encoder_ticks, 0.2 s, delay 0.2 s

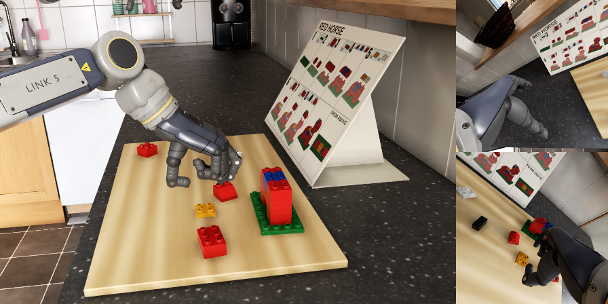R joints 81 54 -92 108 31 -71 44, 476 -331 957, 0 0 -100, 96 -28 0, 25, tips 16 19 107, 16 75 107, 6 43 74, -10 40 66, -21 39 59. L joints 37 92 -60 96 64 -98 51, 536 147 1218, 0 0 -100, -100 0 0, 96, tips 15 12 123, 21 -106 124, 4 -106 125, -13 -107 122, -28 -104 102. Torso joints 659. Base. Camera 286 -906 1253, 35 86 -36, 92 -39 -3
2966,2668,1006,3280,2398,1239,2543,25,16,19,107,16,75,107,6,43,74,-10,40,66,-21,39,59,2464,3100,1360,3137,2774,934,2626,96,15,12,123,21,-106,124,4,-106,125,-13,-107,122,-28,-104,102,659,0,0,2048

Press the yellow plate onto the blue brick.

2983,2628,966,3248,2353,1284,2537,26,16,18,107,16,75,108,6,43,74,-10,41,66,-21,39,60,2464,3100,1360,3137,2774,934,2626,96,15,12,123,21,-106,124,4,-106,125,-13,-107,122,-28,-104,102,659,0,0,2048
